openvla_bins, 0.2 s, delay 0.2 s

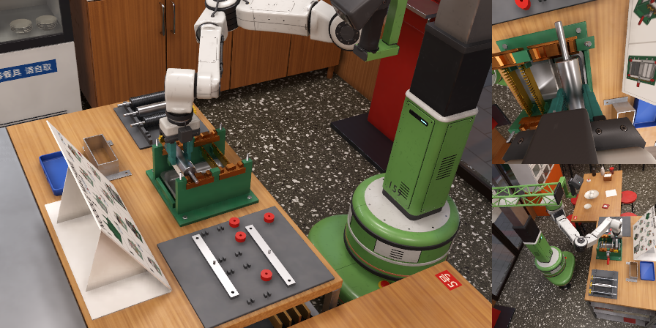R -177 -19 1641, -7 79 61, -88 25 -41, 34. Base. Camera 1953, 6 -79 -61

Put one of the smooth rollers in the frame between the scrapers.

128 131 130 128 128 128 0 128 128 128
